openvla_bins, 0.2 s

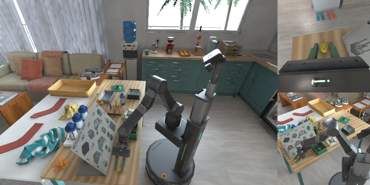R -124 473 823, -13 95 -28, -99 -10 14, 33. Base. Camera 876, 0 -84 -55

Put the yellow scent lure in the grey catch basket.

128 128 128 129 128 128 66 128 128 128
